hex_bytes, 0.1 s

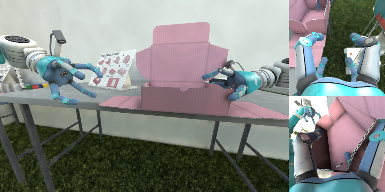R 216 65 320, -94 29 16, 29 96 -3, 72, tips 0 -48 123, 100 0 105, 0 37 122, -96 0 108. L -153 40 256, 89 42 -17, 17 -64 -75, 80, tips 0 47 123, 46 0 123, 0 -46 123, -47 0 123. Base. Head 10 14. Camera 118, 0 25 97, 100 0 0

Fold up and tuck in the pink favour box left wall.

7FE8038078047F980B4E48008008008008008008008008008008008007FE8067FB8097FA8065CF800800800800800800800800800800800800800800800800800
